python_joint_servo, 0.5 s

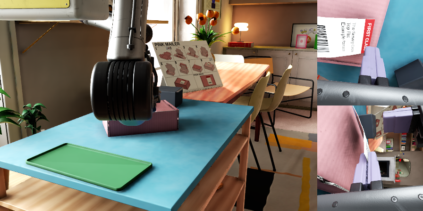R joints -46 8 -6 127 -6 1 94, 271 -199 119, 97 17 -16, 15 8 99, 0. L joints 78 -8 -110 90 77 -72 40, 365 -153 147, 0 0 -100, 88 47 0, 0. Torso joints 422. Base. Camera -698 -441 341, 95 20 -25, 20 -98 0
right.servo_j([-0.811, 0.132, -0.109, 2.208, -0.113, 0.019, 1.642])
right.gripper.move(0.000)
left.servo_j([1.356, -0.135, -1.919, 1.566, 1.349, -1.255, 0.694])
left.gripper.move(0.000)
torso.move(0.422)
base.move(0.000, 0.000, 0.000)

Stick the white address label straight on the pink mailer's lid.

right.servo_j([-0.800, 0.134, -0.098, 2.114, -0.100, 0.103, 1.639])
left.servo_j([1.237, -0.178, -1.988, 1.454, 1.265, -1.194, 0.680])
